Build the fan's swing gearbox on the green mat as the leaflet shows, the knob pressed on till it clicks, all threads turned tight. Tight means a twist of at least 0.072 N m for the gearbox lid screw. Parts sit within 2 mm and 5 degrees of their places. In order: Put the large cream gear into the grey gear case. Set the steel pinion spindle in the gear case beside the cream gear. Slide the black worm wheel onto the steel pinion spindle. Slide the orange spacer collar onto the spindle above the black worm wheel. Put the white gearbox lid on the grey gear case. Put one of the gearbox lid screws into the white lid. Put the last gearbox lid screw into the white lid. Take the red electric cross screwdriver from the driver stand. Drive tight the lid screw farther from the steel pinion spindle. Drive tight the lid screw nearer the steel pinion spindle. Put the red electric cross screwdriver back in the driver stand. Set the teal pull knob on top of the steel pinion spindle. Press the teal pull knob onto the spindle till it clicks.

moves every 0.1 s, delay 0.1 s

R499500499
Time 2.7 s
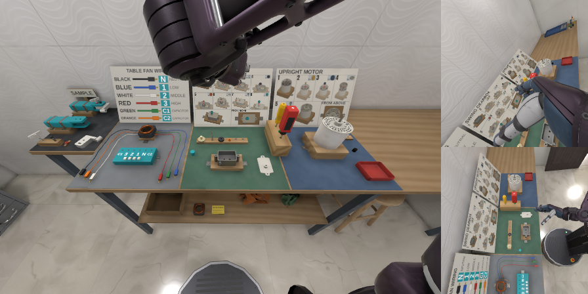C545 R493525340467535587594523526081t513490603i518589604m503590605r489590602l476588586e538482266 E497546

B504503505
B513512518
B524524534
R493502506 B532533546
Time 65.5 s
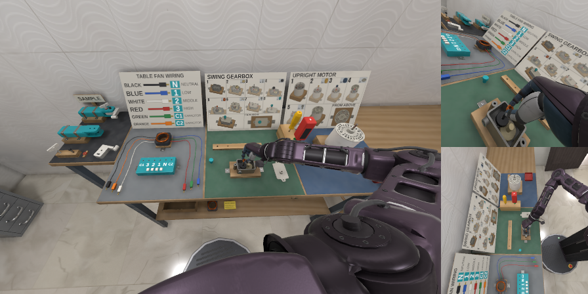C552 R519631334473596497458491590002t513529605i513549606m505537557r492535550l482534545e595567283 E483552

R500505499
R499506499
R499506499
R499506500
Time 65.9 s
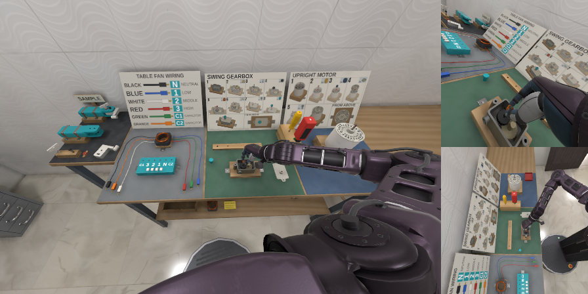C552 R519634335473596497458491591002t513529605i513549606m505537557r492535550l482534545e594569283 E483552

R499505500
R499505500
R499506499
R499506499
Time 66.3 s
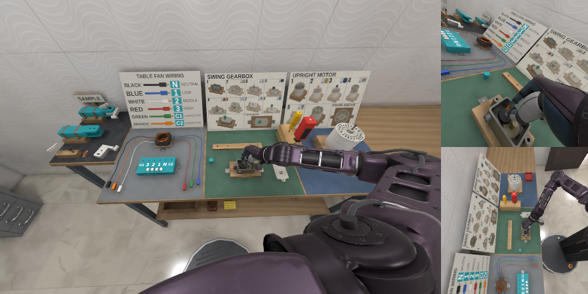C552 R519636335473596497458491590002t513529605i513549606m505537557r492535550l482534545e594570283 E483552

R499506499
R499505500
R499505500
R499505500
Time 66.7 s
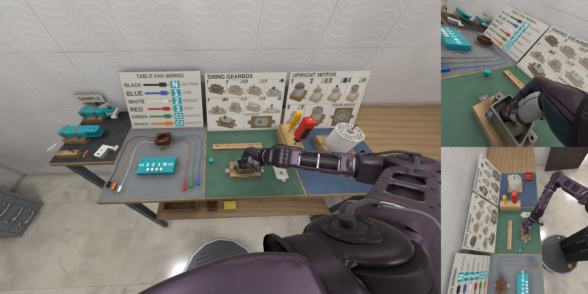C552 R519639335473596497458491591002t513529605i513549606m505537557r492535550l482534545e593571283 E483552

R499505499
R499504499
R499500500
R499500500
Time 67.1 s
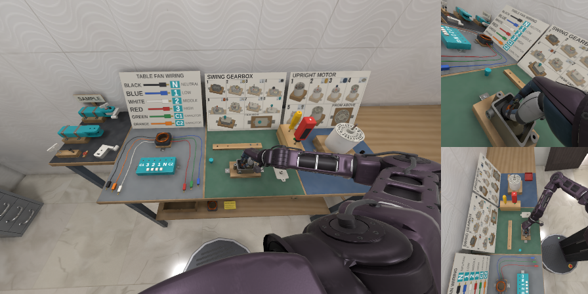C552 R519640335473596497458491590002t513529605i513549606m505537557r492535550l482534545e593572284 E483552

hold
hold
hold
hold
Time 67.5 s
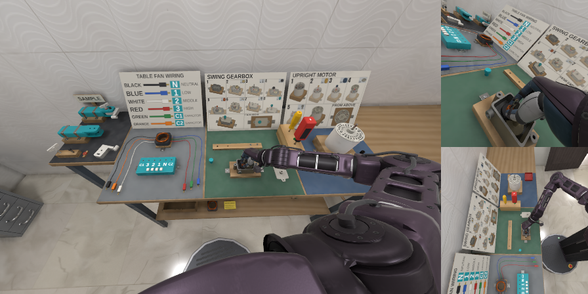C552 R519640335473596497458491591002t512529605i513549606m505537557r492535550l482534545e593572284 E483552

Rt501506499i501493498r500500501
Rt501503499i501497499
R500500499t500499500i500501500r500500499
Rt500497500i500503500r500500499
Rt500495500i499504500
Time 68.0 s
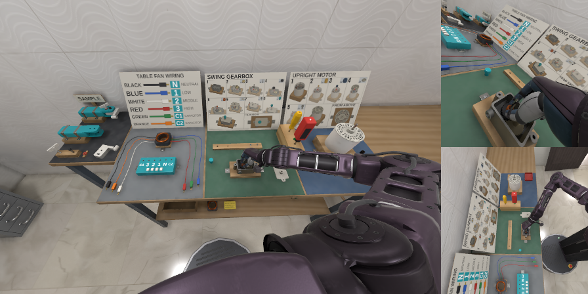C552 R519640335473596497458491591003t513528605i513550606m505537557r492535551l482534546e593572283 E483552

Rt500493500i499508499m500500502r500500502l500500501
Rt500494499i499506499r500499502l500499503
Rt500499499i500502499m500501503r500498503l500499503
Rm500500502r500499503l500499503
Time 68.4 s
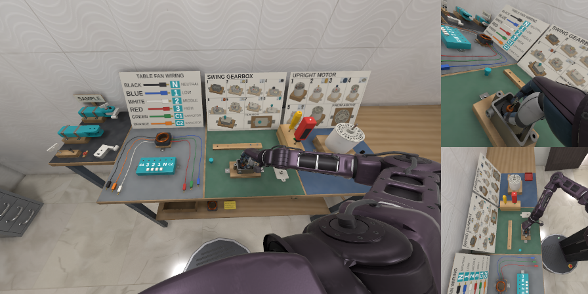C552 R519640334473596497458491591011t513523605i513555606m506537558r492534551l482534546e593572283 E483552

R499494500t500502500r500500502
R499487500i500499500m500500502
R499475499r500500501
R499464499r500500501
